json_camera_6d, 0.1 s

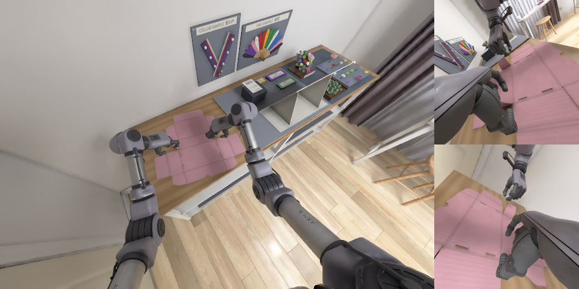R -4 -37 763, -15 49 86, -99 -3 -15, 23, tips 15 20 108, 23 73 109, 5 43 74, -11 40 66, -27 38 60. L -234 26 725, 13 41 90, -81 57 -14, 23, tips 16 -20 108, 23 -73 110, 5 -43 74, -11 -40 66, -27 -37 60. Base. Camera 1490, 0 -49 -87
{"right": {"position": [-0.004, -0.037, 0.763], "rotation": [0.048, 0.868, -0.494, -0.987, -0.034, -0.155], "gripper": 0.023, "thumb": [0.015, 0.020, 0.108], "index": [0.023, 0.073, 0.109], "middle": [0.005, 0.043, 0.074], "ring": [-0.011, 0.040, 0.066], "little": [-0.027, 0.038, 0.060]}, "left": {"position": [-0.234, 0.026, 0.725], "rotation": [0.571, 0.714, -0.406, -0.811, 0.568, -0.142], "gripper": 0.023, "thumb": [0.016, -0.020, 0.108], "index": [0.023, -0.073, 0.110], "middle": [0.005, -0.043, 0.074], "ring": [-0.011, -0.040, 0.066], "little": [-0.027, -0.037, 0.060]}, "base": [0.000, 0.000, 0.000]}

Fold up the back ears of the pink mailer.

{"right": {"position": [-0.021, -0.075, 0.773], "rotation": [0.022, 0.871, -0.490, -0.986, -0.063, -0.157], "gripper": 0.023, "thumb": [0.015, 0.020, 0.108], "index": [0.023, 0.073, 0.109], "middle": [0.005, 0.043, 0.074], "ring": [-0.011, 0.040, 0.067], "little": [-0.027, 0.037, 0.060]}, "left": {"position": [-0.230, -0.015, 0.742], "rotation": [0.592, 0.703, -0.394, -0.795, 0.591, -0.140], "gripper": 0.023, "thumb": [0.016, -0.020, 0.109], "index": [0.023, -0.074, 0.109], "middle": [0.005, -0.043, 0.074], "ring": [-0.011, -0.039, 0.066], "little": [-0.027, -0.037, 0.059]}, "base": [0.000, 0.000, 0.000]}
